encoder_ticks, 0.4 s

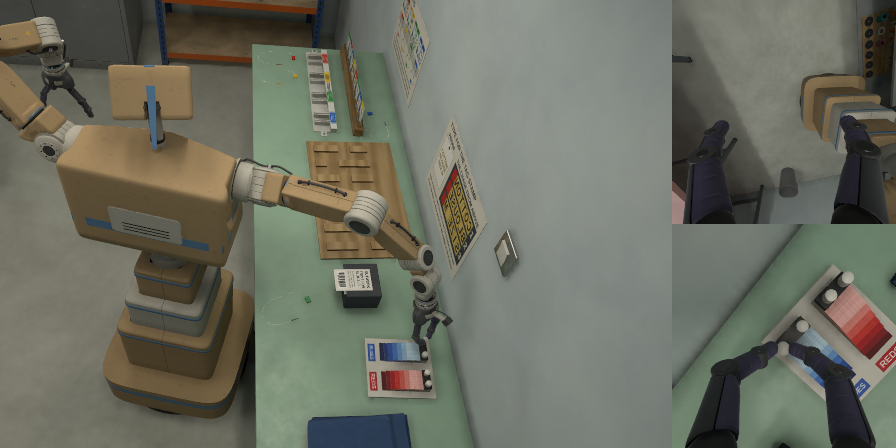R joints 40 117 -119 67 -22 23 -79, -143 -819 72, -22 -27 -93, -78 62 0, 11, tips 0 -15 146, 0 12 146. L joints -9 131 19 124 -68 35 -128, 289 413 235, 0 0 -100, 0 -100 0, 126, tips 0 75 146, 0 -74 147. Torso joints 449. Base. Camera -938 -458 1528, 62 -2 -79, 16 -98 15
2502,3382,696,2808,1801,2315,1151,11,0,-15,146,0,12,146,1945,3540,2269,3455,1272,2448,591,126,0,75,146,0,-74,147,449,0,0,2048

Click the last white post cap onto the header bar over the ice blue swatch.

2526,3370,665,2788,1807,2315,1167,0,0,-9,143,0,4,142,1945,3540,2269,3455,1272,2447,591,126,0,75,146,0,-74,147,449,0,0,2048
